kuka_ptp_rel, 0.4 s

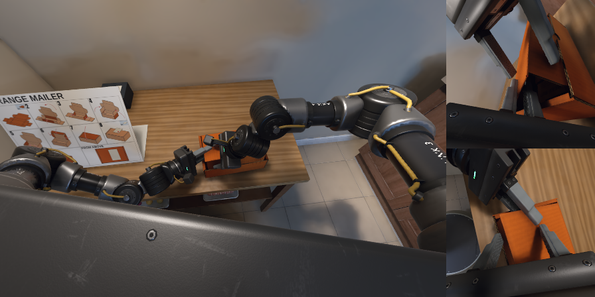R joints 73 9 -97 113 -58 -35 74, 404 75 913, 19 48 -86, 92 21 32, 66. L joints 36 46 -109 119 49 -15 -41, 427 110 901, 73 -66 -19, -33 -9 -94, 12. Torso joints 802. Base. Head 8 60. Camera 116 10 1481, 49 7 -87, 14 -99 0

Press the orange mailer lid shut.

R: PTP_REL {A1 -0.13, A2 0.11, A3 -0.02, A4 0.10, A5 0.02, A6 0.19, A7 0.00}
R: GRIP(80.0)
L: PTP_REL {A1 -3.45, A2 7.40, A3 -3.68, A4 6.29, A5 3.91, A6 5.57, A7 -4.84}
L: GRIP(19.4)
SET_torso({t1 1.3})
